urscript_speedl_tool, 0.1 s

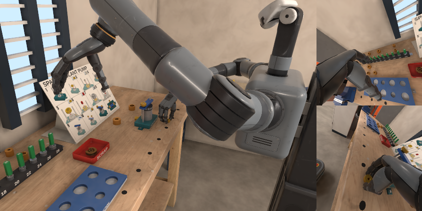R 77 570 1106, 0 100 0, -68 0 -73, 23, tips 17 26 123, 25 66 125, 6 66 124, -13 40 66. L -196 216 599, 0 100 0, 98 0 19, 96, tips 17 13 122, 29 -106 123, 6 -107 125, -18 -107 121. Base. Camera 588, 2 41 91, 100 -5 0

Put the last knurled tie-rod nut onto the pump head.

speedl(in_tool([0.001, 0.001, -0.048, 0.00, 0.00, 0.00]), a=5) # right
rq_move(236) # right
set_thumb([0.001, 0.021, -0.008]) # right
set_index([0.000, -0.013, -0.006]) # right
set_middle([0.000, -0.012, -0.007]) # right
set_ring([0.000, 0.000, 0.000]) # right
speedl(in_tool([0.000, 0.000, 0.000, 0.00, 0.00, 0.00]), a=5) # left
rq_move(0) # left
set_thumb([0.000, 0.000, 0.000]) # left
set_index([0.000, 0.000, 0.000]) # left
set_middle([0.000, 0.000, 0.000]) # left
set_ring([0.000, 0.000, 0.000]) # left
set_base([0.000, 0.000, 0.00])
